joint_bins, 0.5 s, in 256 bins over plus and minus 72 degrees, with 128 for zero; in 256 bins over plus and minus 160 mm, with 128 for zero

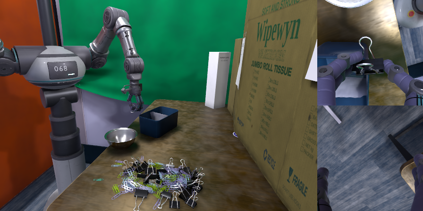R joints 149 19 -11 85 -12 -61 -103, 358 -319 229, 0 0 -100, 0 100 0, 83, tips 0 -50 96, 8 49 97, -8 49 97. L joints 138 5 3 108 -9 -31 15, 333 188 117, 0 -1 -100, -99 -14 0, 23, tips 0 18 96, 8 -13 96, -8 -19 97. Torso joints 273. Camera 948 -249 361, -70 65 -30, 68 73 1

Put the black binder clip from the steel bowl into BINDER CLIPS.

128 128 128 128 128 128 128 255 128 128 128 128 128 128 128 128 128 105 142 121 97 130 121 125 21 128 125 127 128 131 127 128 130 127 128
